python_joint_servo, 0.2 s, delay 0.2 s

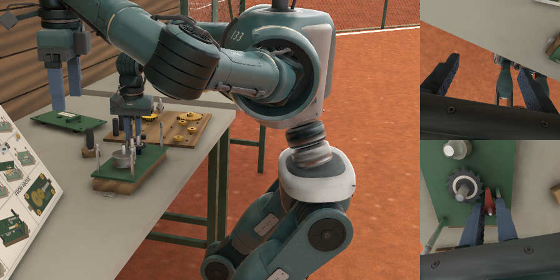R joints 87 39 -99 113 -96 81 -15, 402 -131 70, 0 -1 -100, 100 -1 0, 17. L joints 118 62 -93 101 -72 110 -138, 417 322 316, 0 0 -100, 0 -100 0, 80. Torso joints 347. Base. Camera 118 1154 559, 5 -93 -35, -100 -6 2
right.servo_j([1.523, 0.683, -1.725, 1.970, -1.682, 1.421, -0.260])
right.gripper.move(0.017)
left.servo_j([2.066, 1.083, -1.615, 1.756, -1.256, 1.912, -2.417])
left.gripper.move(0.080)
torso.move(0.347)
base.move(0.000, 0.000, 0.000)

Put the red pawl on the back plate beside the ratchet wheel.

right.servo_j([1.521, 0.684, -1.726, 1.968, -1.683, 1.419, -0.261])
right.gripper.move(0.032)
left.servo_j([2.067, 1.082, -1.615, 1.755, -1.255, 1.913, -2.417])
